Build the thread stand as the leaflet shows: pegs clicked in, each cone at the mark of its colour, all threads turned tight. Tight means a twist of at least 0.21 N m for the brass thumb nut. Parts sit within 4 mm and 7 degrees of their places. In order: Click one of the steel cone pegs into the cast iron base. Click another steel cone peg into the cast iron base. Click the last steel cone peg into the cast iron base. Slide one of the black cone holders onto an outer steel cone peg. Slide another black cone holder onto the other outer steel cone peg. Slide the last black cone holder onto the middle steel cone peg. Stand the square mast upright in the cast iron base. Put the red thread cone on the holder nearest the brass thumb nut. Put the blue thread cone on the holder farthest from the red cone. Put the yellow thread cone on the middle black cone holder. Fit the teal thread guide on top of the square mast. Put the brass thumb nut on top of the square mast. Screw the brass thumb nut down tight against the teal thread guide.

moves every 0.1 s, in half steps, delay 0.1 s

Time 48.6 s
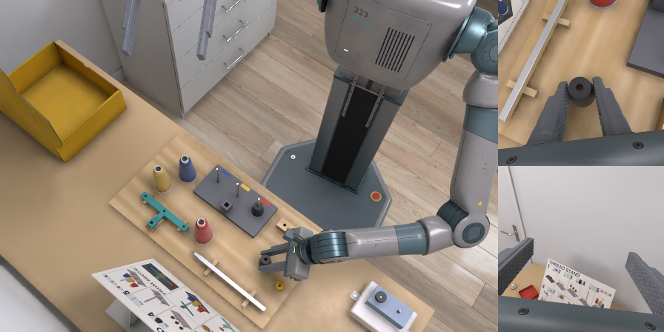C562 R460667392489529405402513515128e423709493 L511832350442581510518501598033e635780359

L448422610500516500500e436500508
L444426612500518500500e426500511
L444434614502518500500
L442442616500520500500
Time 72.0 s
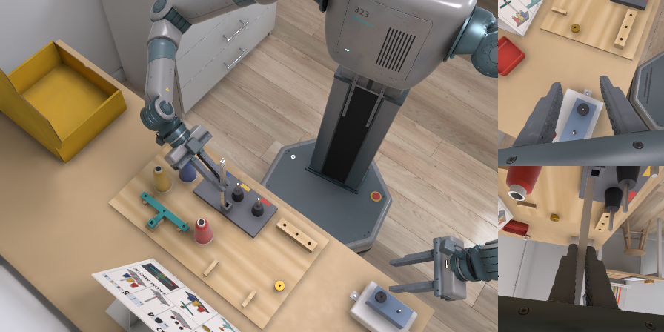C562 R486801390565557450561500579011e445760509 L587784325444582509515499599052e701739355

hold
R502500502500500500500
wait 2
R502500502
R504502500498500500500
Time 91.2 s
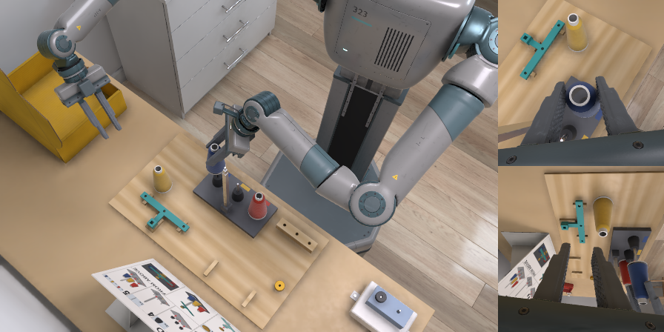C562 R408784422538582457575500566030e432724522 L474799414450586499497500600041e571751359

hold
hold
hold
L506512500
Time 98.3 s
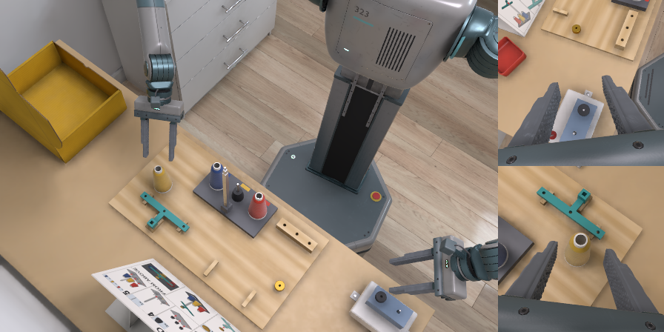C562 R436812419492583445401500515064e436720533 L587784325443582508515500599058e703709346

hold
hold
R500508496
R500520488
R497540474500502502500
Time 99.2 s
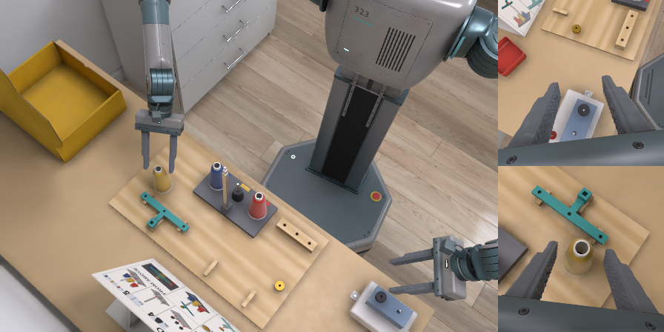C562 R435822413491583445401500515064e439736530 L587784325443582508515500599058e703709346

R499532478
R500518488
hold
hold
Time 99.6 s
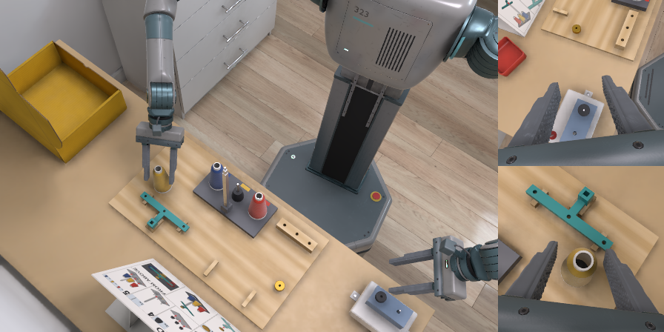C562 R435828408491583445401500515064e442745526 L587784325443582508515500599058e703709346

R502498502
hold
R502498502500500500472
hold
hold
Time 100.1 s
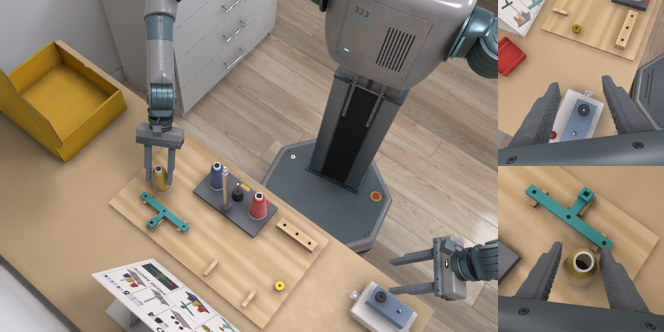C562 R435829408491583445401500515040e442746526 L587784325443582508515500599058e703709346

hold
R500496502
R502482502500500500494
R508462500500498500500
R528432497500490500500
R552410492500480500500
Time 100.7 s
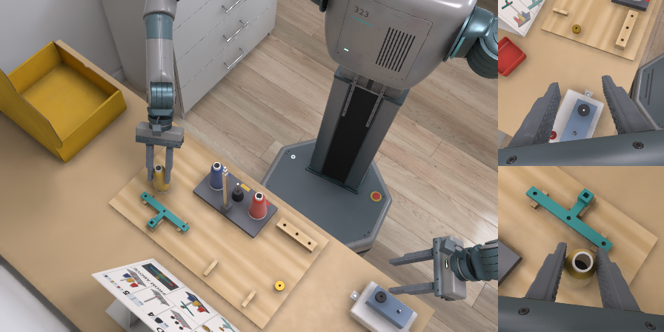C562 R435826408491583445401500515040e442744526 L587784325443582508515500599058e703709346

R578396487500470500500
R592394485500464500500
R601398484500458500500
R607402484500456498500
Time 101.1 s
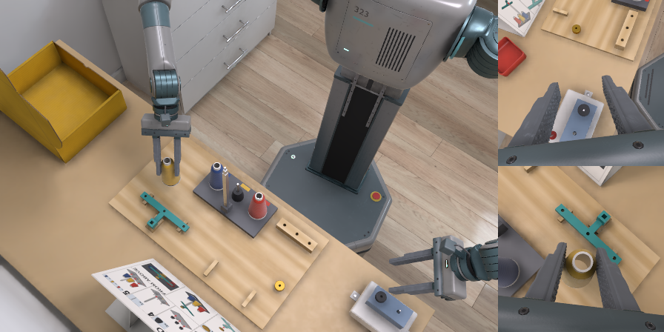C562 R446810406499583444400499501040e437735526 L587784325443582508515500599058e703709346

R617414482500456498500
R625428479500456498500
R635456479498456498500
R639480477498458498500
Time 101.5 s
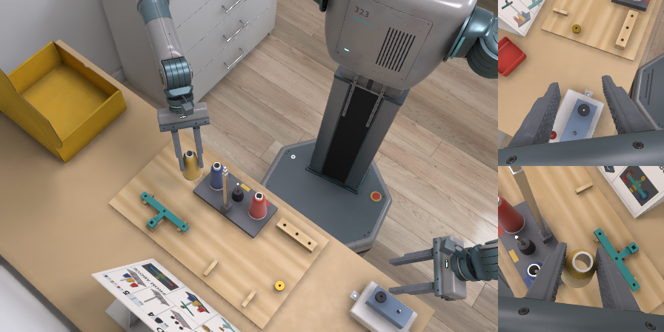C562 R465796403513583446403499476040e435734521 L587784325443582508515500599058e703709346

R637506479500462500500
R627522479500466500500e521586427
R596530485500476500500
R562532492500486498500
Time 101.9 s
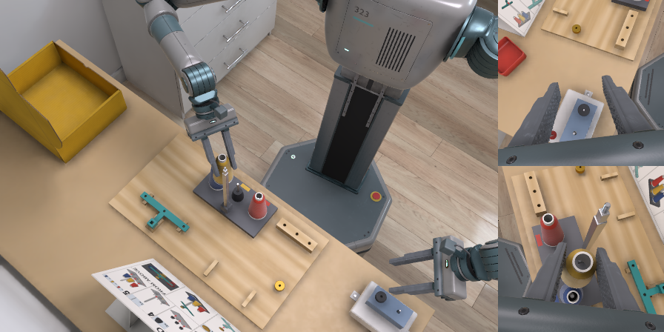C562 R488795399525583450411499454040e437747510 L587784325443582508515500599058e703709346

R538524499
hold
R532518495 L506502498
R510506490502496498500
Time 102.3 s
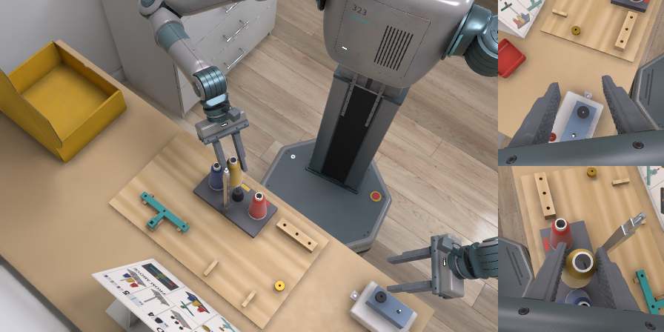C562 R495798399527583451414499450040e440753507 L586784326443582508515500599058e703709346

hold
hold
hold
hold
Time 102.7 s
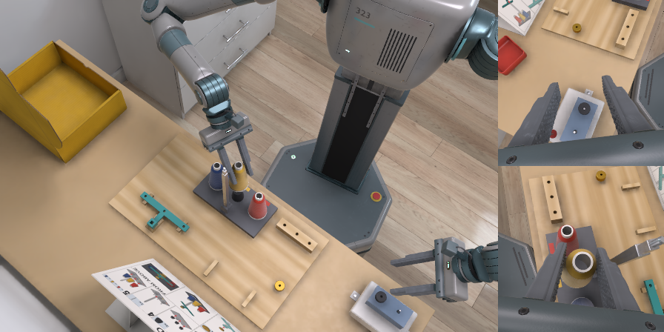C562 R497799397529583452415500448040e440753506 L587784325443582508515500599058e704709347

hold
hold
hold
hold
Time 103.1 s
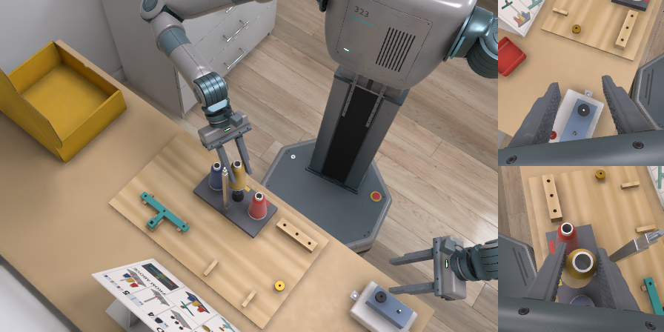C562 R496799398529583452415500448040e440753506 L587784325443582508515500599058e703709347

hold
hold
hold
hold
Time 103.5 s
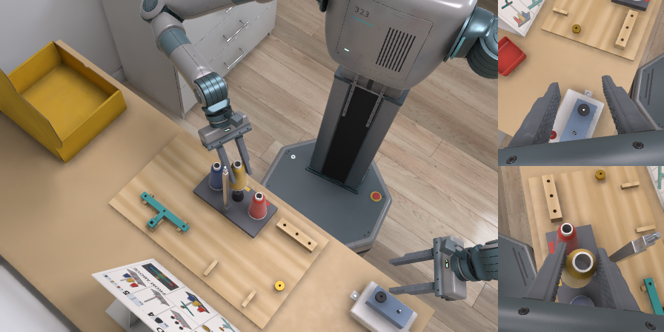C562 R496799398529583452415500448040e440753506 L587784325443582508515500599058e703709347

hold
hold
hold
hold
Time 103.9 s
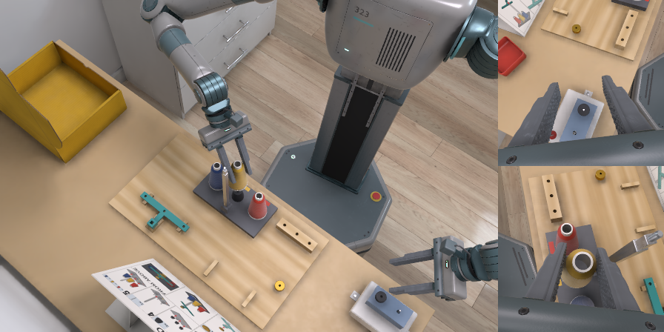C562 R496799398529583452415500448040e440753506 L587784325443582508515500599058e703709347

hold
hold
hold
hold
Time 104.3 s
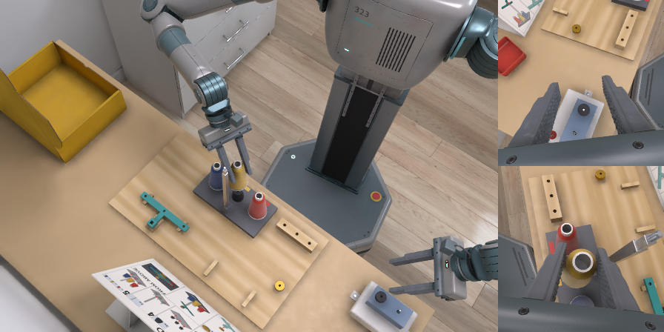C562 R496799398529583452415500448040e440753506 L587784325443582508515500599058e703709347

hold
hold
hold
R502512502
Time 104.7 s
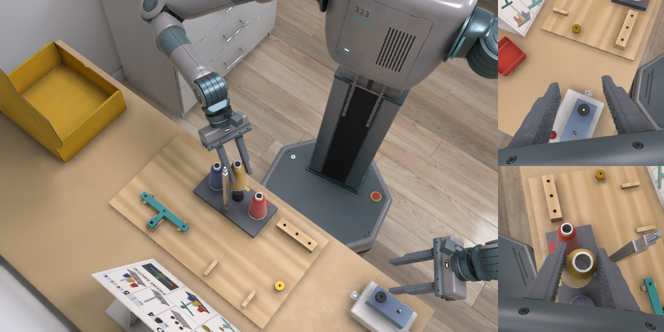C562 R496799398529583452415500448040e440753506 L587784325443582508515500599058e703709347

R504528502
R504556504500500502500
R502574504
R500586504
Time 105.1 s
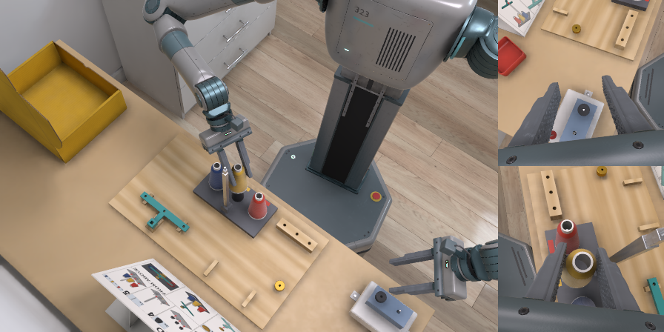C562 R497807398529583452415500448040e442757507 L587784325443582508515500599058e703709347

R498582502
R498570502
R500554502
R500540502
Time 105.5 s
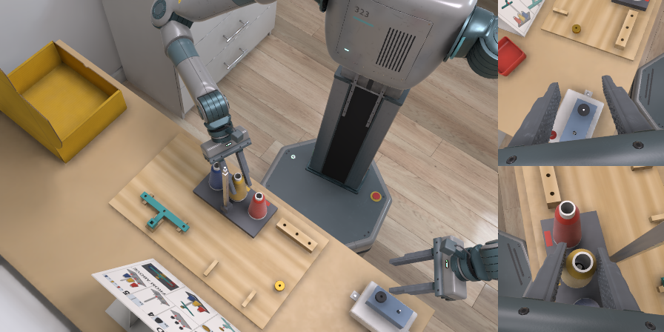C562 R497819398529583452415499448040e445760509 L587784325443582508515500599058e703709347

R500532502
R500520504
R500510502
R500500502
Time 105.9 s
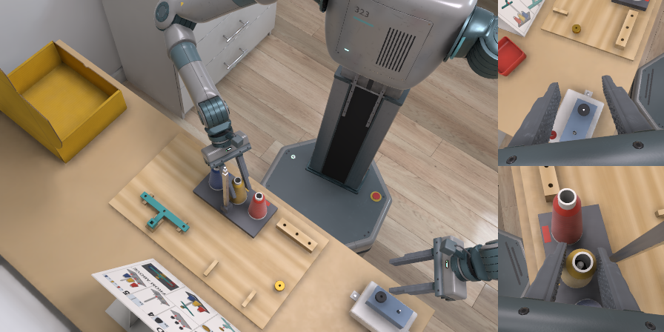C562 R496825398528583452415499448040e447763510 L587784325443582508515500599058e703709347

hold
hold
R500500502500500500518
hold
hold
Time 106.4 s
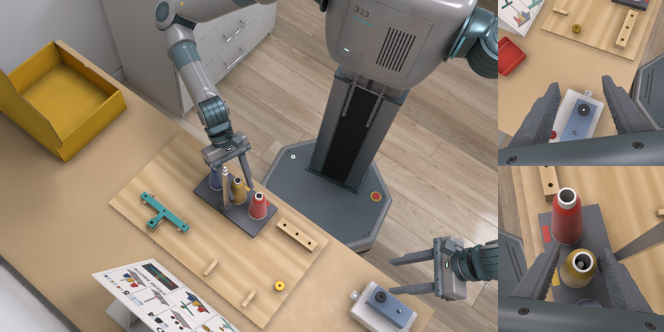C562 R496825398528583452415499448058e448763510 L587784325443582509515500599058e703709346

hold
R498490506
R494478512
R485458525500498502500
R475436535500494502500
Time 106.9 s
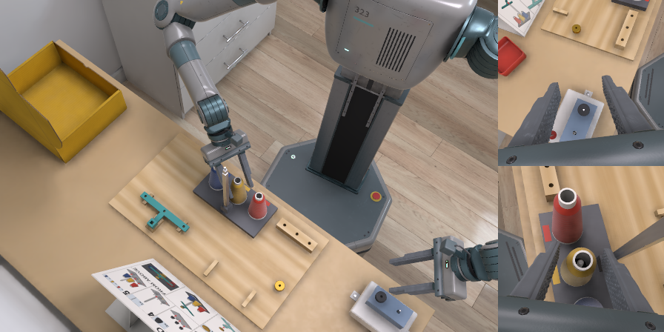C562 R496823399528583452415499448058e447762510 L587784325443582509515500599058e703709346

R465424537500484506500
R459426530500472510500
R452440514501462514500
R448454496501458516500
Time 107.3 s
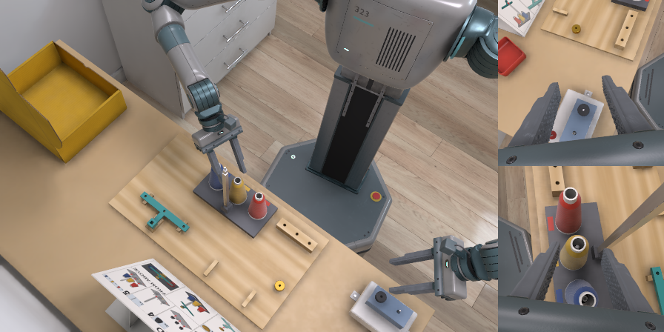C562 R490811404530584455421496439058e440750513 L587784325443582508515500599058e703709347

R445468484503456516500
R445478478503456516500
R443484476503456516500
R445488476501456516500
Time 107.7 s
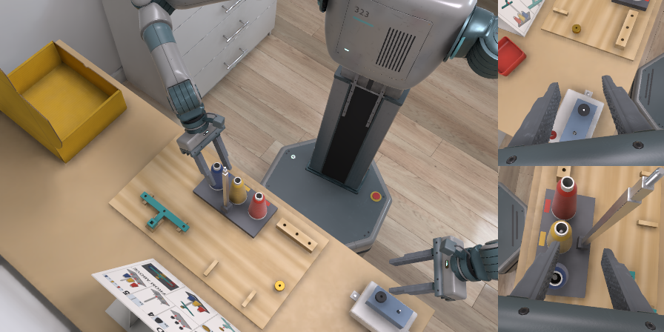C562 R480806401532588464440490421058e435744508 L587784325443582508515500599058e703709346

R447492478501456516500
R449494478501456516500
R447496478501456516500
R447496478501458516500
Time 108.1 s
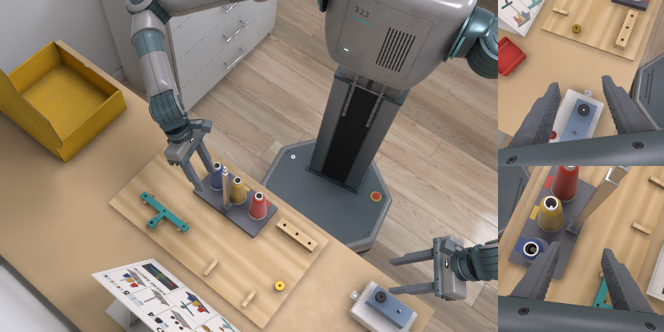C562 R471805397532591473464486408058e433743500 L587784325443582508515500599058e704709347

R447498478501458516500
R447498480503458518500
R447500480503456518500
R447502480501456518500
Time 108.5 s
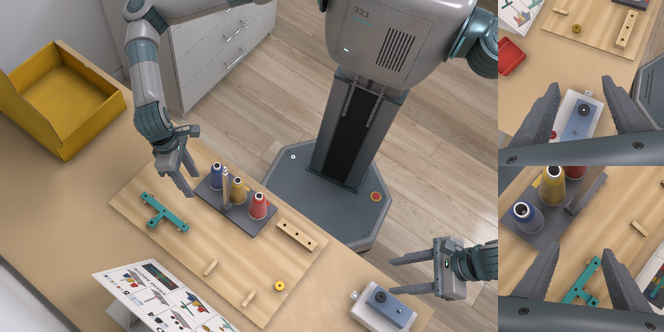C562 R462805393529594482490484402058e432743491 L587784325443582508515500599058e704709347

R447504478501456516500
R447508478501458516500
R447510478501458518500
R447514478501458518500
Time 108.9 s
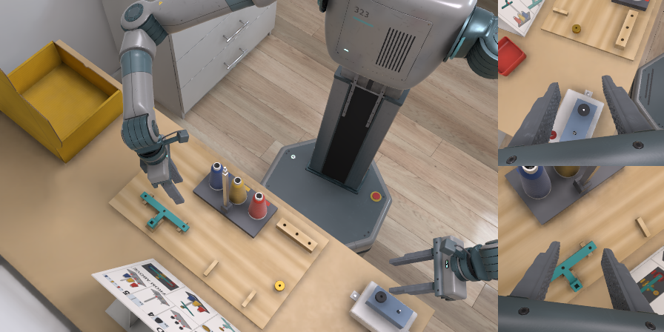C562 R453806389524596489517485403058e432742482 L587784325443582508515500599058e704709347

R447518478501456518500
R447524478501456518500
R447530480501456518500
R451538480501458518500
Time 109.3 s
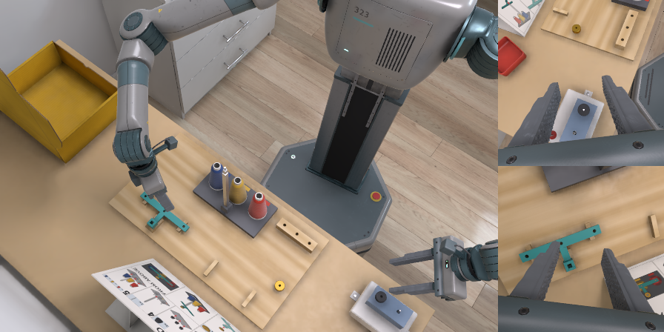C562 R444809384516599495543488411058e432742474 L587784325443582508515500599058e704709347

R453544482501458516500
R455552482501458516500
R457556484501458516500
R463562485501458518500
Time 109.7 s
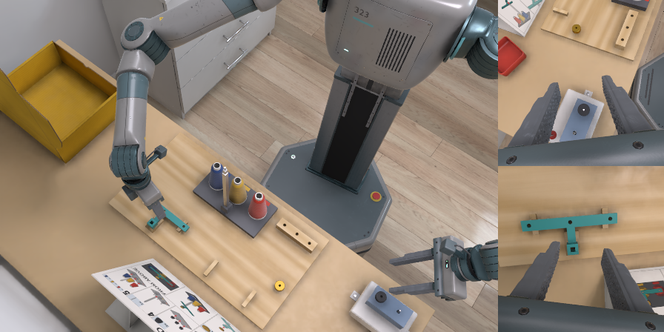C562 R435817381508600499565494424058e433743468 L587784325443582508515500599058e704709347

R470560489501466514500
R480552493500480510500
R490538496
R496520500500498502500
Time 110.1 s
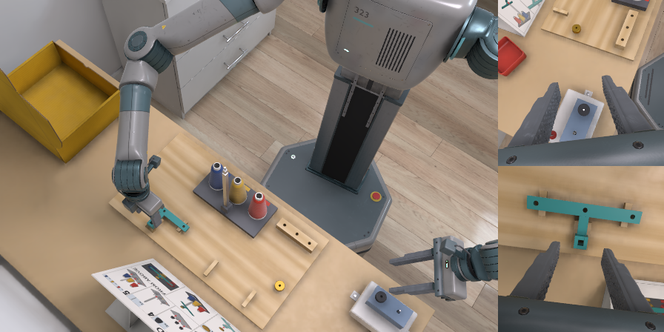C562 R430828378501600500578499437058e436745463 L587784325443582508515500599058e704708347

R500508502
hold
hold
hold
R502510502498500500484
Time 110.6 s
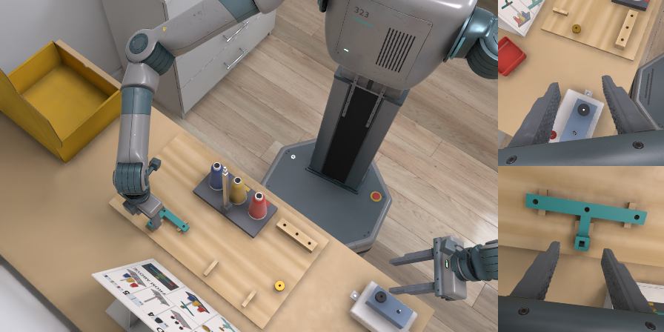C562 R430830378500600500578500438058e436746462 L587784325443582508515500599058e704708347

R502524502
R502544502
R502554502500500502500
R502552502
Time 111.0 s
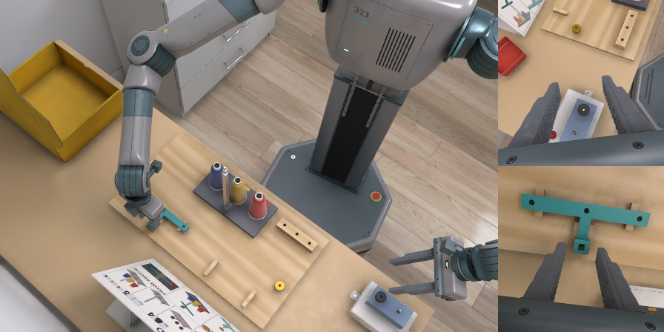C562 R431836378500600500578499438042e438749461 L587784325443582508515500599058e704709347

R502542502
R502524502
hold
hold
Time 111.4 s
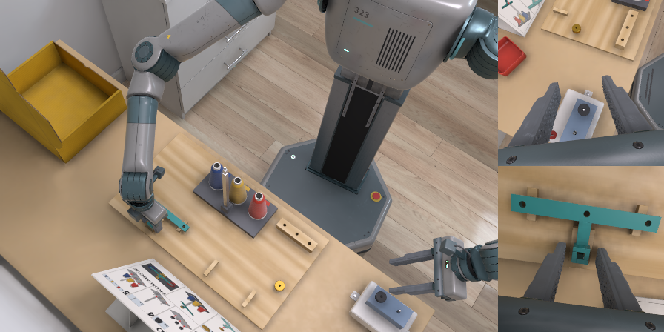C562 R431842378500600500578500438042e440751460 L587784325443582509515500599058e704708347

hold
hold
hold
R498498502
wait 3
R500498500498500500460
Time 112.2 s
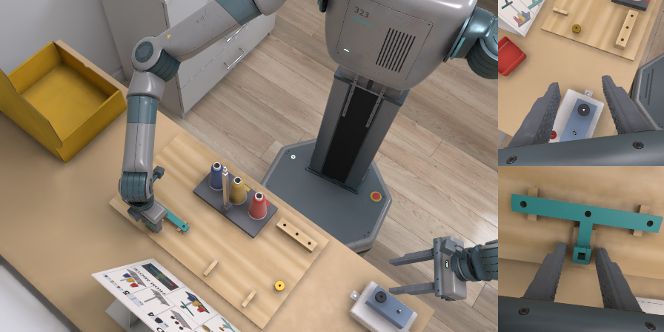C562 R430842378500600500578500438042e440751460 L587784325443582508515500599058e704708347

R500498500498500500460
R500498502500500500467
R500498502
R500496502
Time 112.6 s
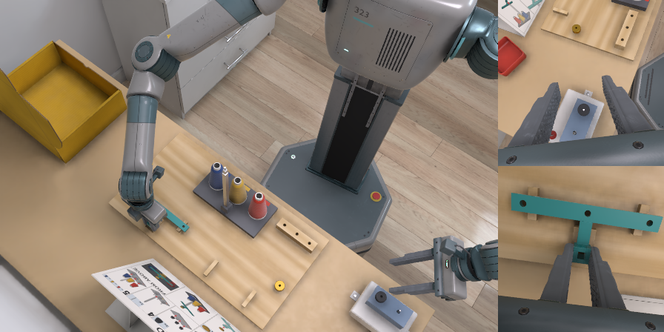C562 R430842378500600500578500438021e439751461 L587784325443582508515500599058e704708347

R502482502
R504462502
R512432506
R522406507
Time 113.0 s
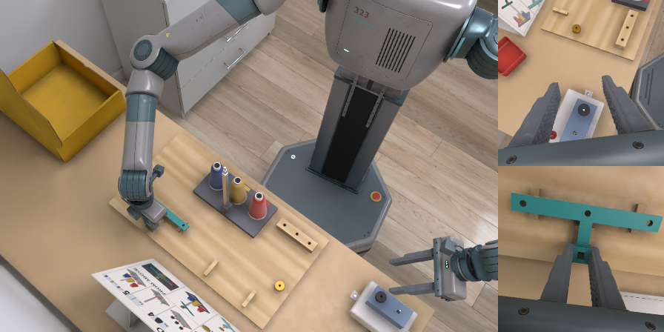C562 R431838378499600500578500438021e439750461 L587784325443582509515500599058e704709347

R534386511
R542376510
R546374512
R546372512
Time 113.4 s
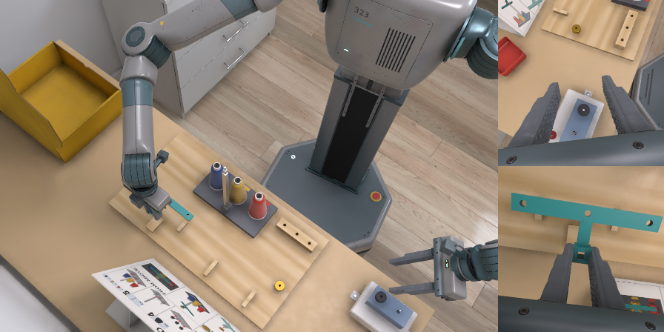C562 R436819380499600499578500438021e434743465 L587784325443582509515500599058e704708347

R547372514e484464501
R548372512
R551374514
R553374514
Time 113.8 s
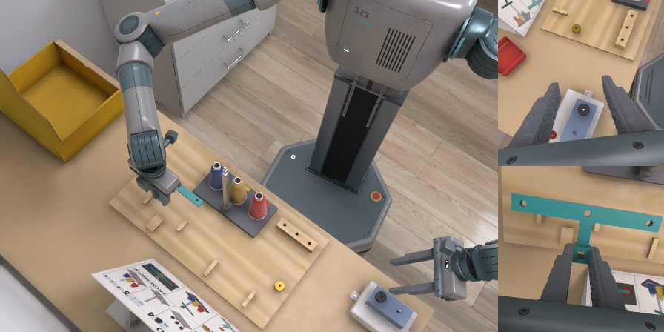C562 R444798381499600499578500438021e431736466 L587784325443582509515500599058e704709347

R557376514500500498500e485446481
R563380516e481424479
R573386517e481412477
R583398521e485410473
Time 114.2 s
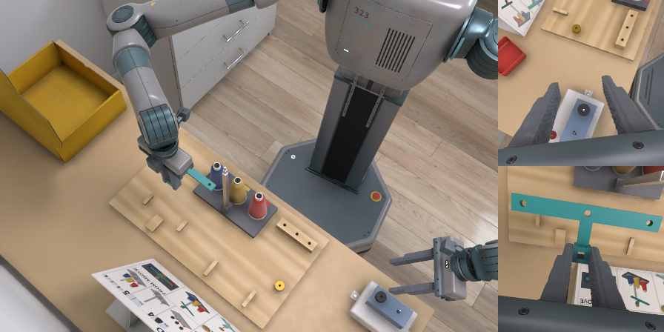C562 R454777384499600499578500438021e428727464 L587784325443582509515500599058e704709347

R601424524e495438466
R613456528e501458462
R619492530e506476458
R611516528e512494454
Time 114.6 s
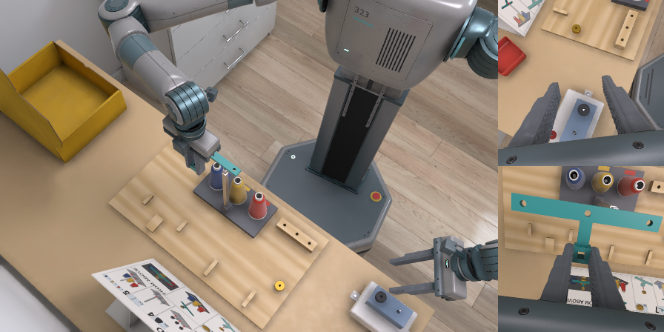C562 R471765388499600499578500438021e426715460 L587784325443582509515500599058e704708347

R587530521e513508462
R557532514e511518474
R528522509e506516490
hold
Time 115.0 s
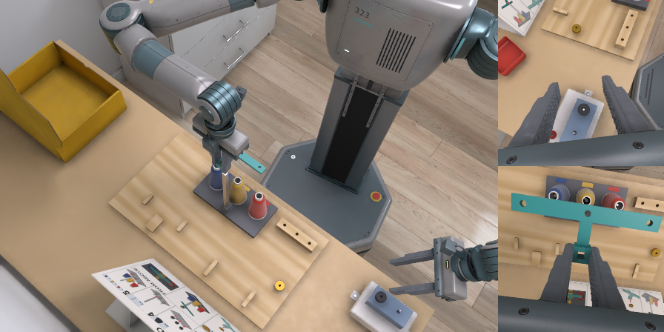C562 R484770391499600499578500438021e428715454 L587784325443582509515500599058e704709347

R502502504
hold
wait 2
R500502502
R500508502
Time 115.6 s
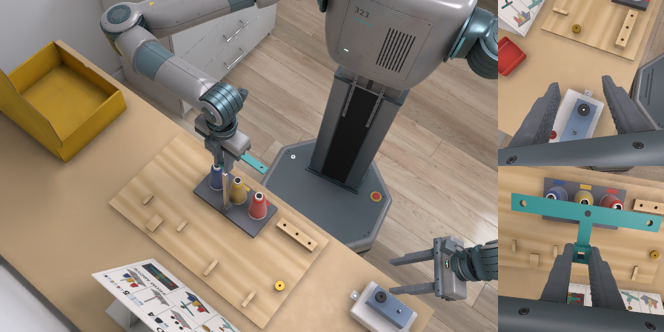C562 R485771391500600499578500438021e428716454 L587784325443582508515500599058e704709347

R500512502
R500514502
R500512502
R500512504
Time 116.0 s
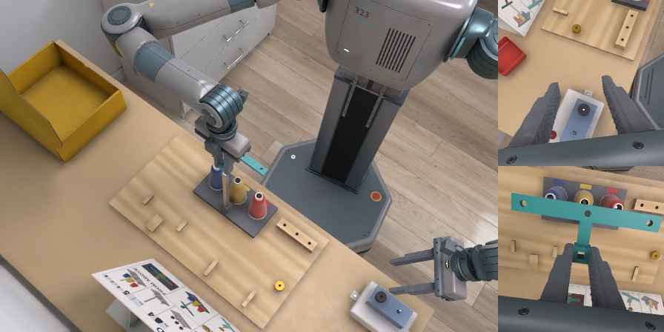C562 R485773391500600499578500438021e428717454 L587784325443582509515500599058e704709347

R500512504
R500512504
R500512502
R500512502
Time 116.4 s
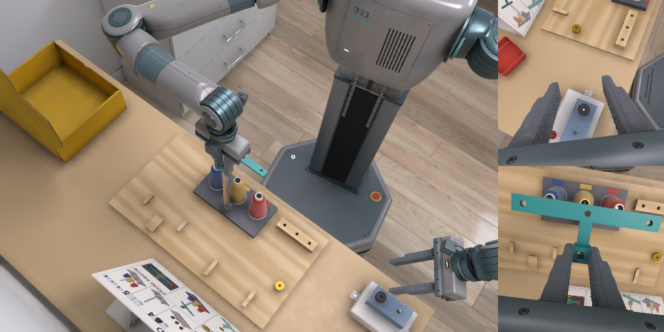C562 R485775391500600499578500438021e429719454 L587784325443582509515500599058e704709347

R500512502
R502512502
R500512502
R500512502
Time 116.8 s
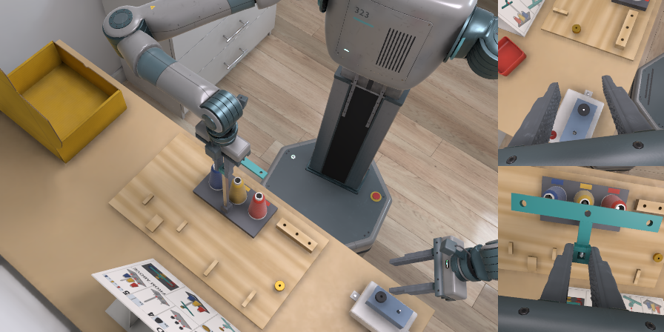C562 R485777391500600499578500438021e429720454 L587784325443582509515500599058e704709347

R500512504
R500512504
R500510504
hold
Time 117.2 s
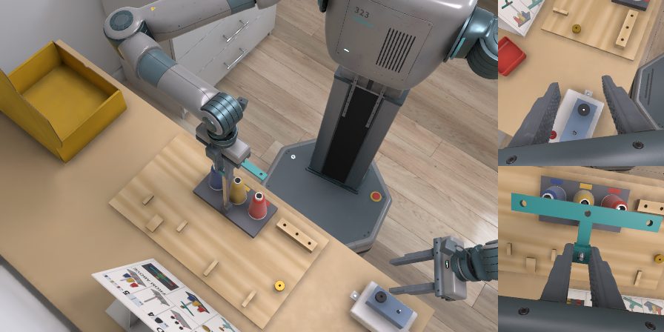C562 R485780391500600499578500438021e429721455 L587784325443582509515500599058e704709347

R500498502
hold
hold
hold
hold
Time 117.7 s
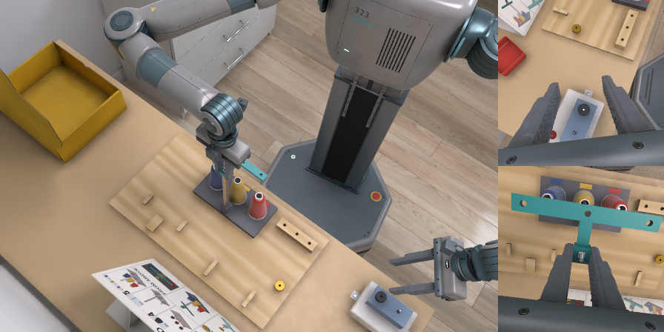C562 R485780391500600499578500438021e429721455 L587785325443582509515500599058e704709347

hold
R500498504500500500527
hold
hold
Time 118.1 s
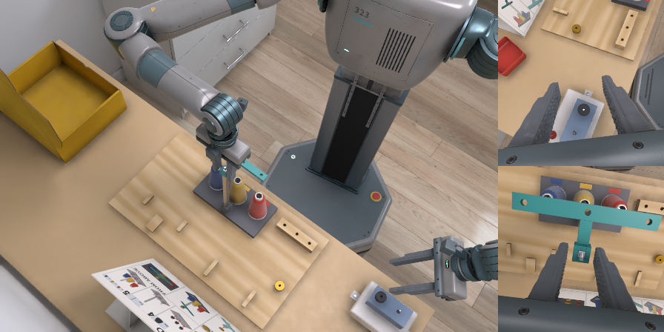C562 R485780391500600499578500438048e429721455 L587784325443582509515500599058e704709347

hold
hold
R500486502
R500470502
R508446490
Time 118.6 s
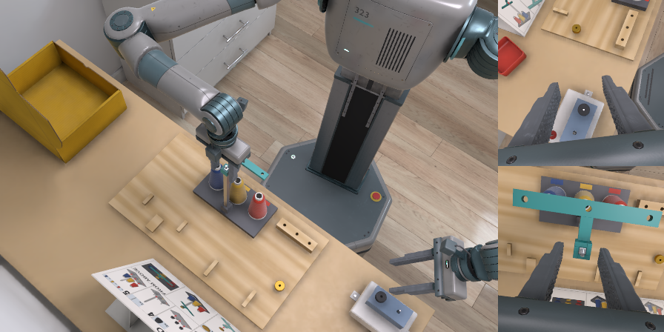C562 R485779391500600499578500438048e429721455 L587784325443582508515500599058e704709347

R519426473
R540426447e521454417
R555440422502502500500e532446395
R567466404e548460380
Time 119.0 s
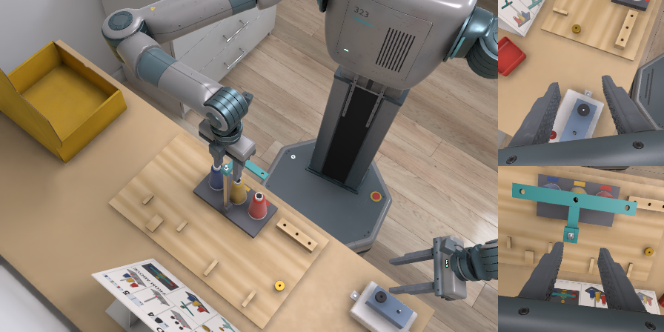C562 R489768385500600499578499438048e430716448 L587784325443582508515500599058e704709347

R570488395500504500500e558480382
R568518399
R565544406498504500500
R557570416
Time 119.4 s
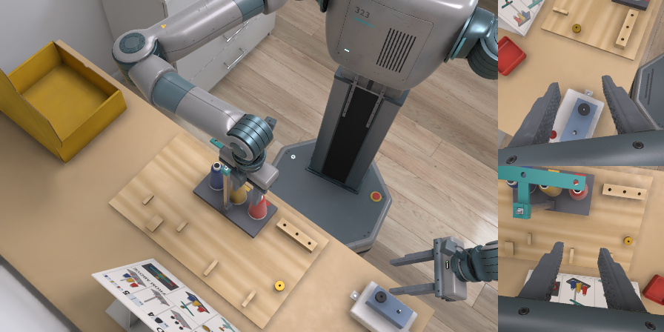C562 R503768366500600501577500436048e442712424 L587785325443582509515500599058e704708347

R551586424498504500500
R546600434498504500500
R540606439498504500500
R536612445498504500500
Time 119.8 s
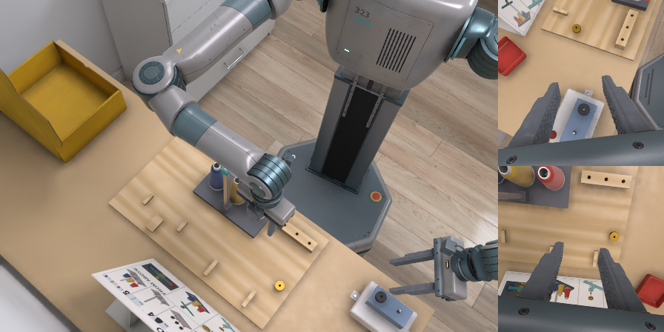C562 R511784353500600501576501434048e452721414 L587784325443582508515500599058e704708347

R534614449498504500500
R534618451
R532618453498504500500
R532618453
